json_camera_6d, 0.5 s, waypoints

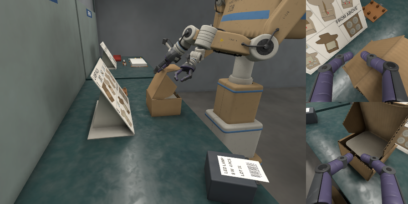R 155 -130 999, -51 68 -52, -83 -23 51, 14, tips 0 -16 146, 0 15 147. L 23 -155 866, -61 52 60, 50 -32 80, 14, tips 0 15 146, 0 -15 147. Base. Camera 422, 2 -92 -39
{"right": {"position": [0.155, -0.130, 0.999], "rotation": [-0.225, -0.692, -0.686, -0.828, -0.235, 0.509], "gripper": 0.014, "thumb": [0.000, -0.016, 0.146], "index": [0.000, 0.015, 0.147]}, "left": {"position": [0.023, -0.155, 0.866], "rotation": [-0.607, -0.792, 0.062, 0.505, -0.324, 0.800], "gripper": 0.014, "thumb": [0.000, 0.015, 0.146], "index": [0.000, -0.015, 0.147]}, "base": [0.000, 0.000, 0.000]}

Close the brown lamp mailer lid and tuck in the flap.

{"right": {"position": [0.166, -0.194, 0.972], "rotation": [-0.271, -0.633, -0.725, -0.828, -0.231, 0.511], "gripper": 0.014, "thumb": [0.000, -0.016, 0.146], "index": [0.000, 0.016, 0.148]}, "left": {"position": [0.019, -0.157, 0.865], "rotation": [-0.604, -0.795, 0.067, 0.512, -0.322, 0.796], "gripper": 0.014, "thumb": [0.000, 0.015, 0.146], "index": [0.000, -0.015, 0.147]}, "base": [0.000, 0.001, -0.001]}
